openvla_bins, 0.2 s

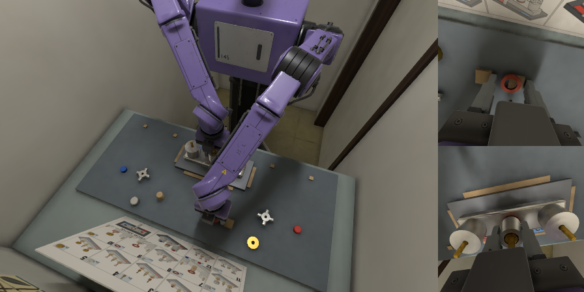R -17 27 756, 2 55 83, -93 -29 21, 37. L -15 222 703, 1 55 83, -93 -29 21, 52. Base. Camera 744, -2 -55 -83

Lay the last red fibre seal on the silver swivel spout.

128 128 129 128 128 128 78 128 128 128 128 128 128 140 128 128 128
